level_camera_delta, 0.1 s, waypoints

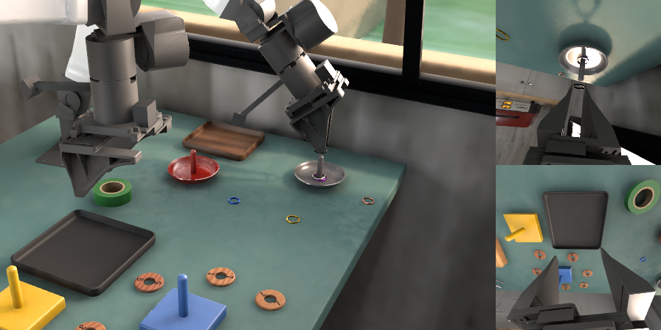R -200 435 766, 2 100 -6, 26 5 97, 75. L 133 491 989, 62 76 -18, 29 -1 96, 21. Camera 563, 1 48 88, 100 -2 0

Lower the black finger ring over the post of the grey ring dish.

R500500500 L500501500500500500498
